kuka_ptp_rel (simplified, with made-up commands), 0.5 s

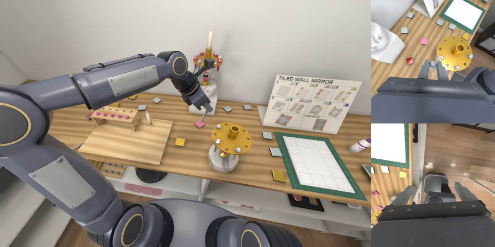R joints -3 -32 -27 88 -35 110 41, 117 -484 1192, 0 0 -100, -98 -21 0, 110. L joints -10 16 27 92 -6 54 -30, 446 -21 1155, 26 -53 -81, -90 -43 0, 19. Torso joints 493. Base. Head 8 49. Camera 48 10 1504, 65 9 -75, 14 -99 0

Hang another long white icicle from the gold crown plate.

R: PTP_REL {A1 0.01, A2 -0.03, A3 0.04, A4 -0.03, A5 -0.01, A6 0.05, A7 0.00}
L: PTP_REL {A1 2.80, A2 20.57, A3 14.14, A4 -18.10, A5 10.41, A6 6.53, A7 -27.08}
L: GRIP(14.5)
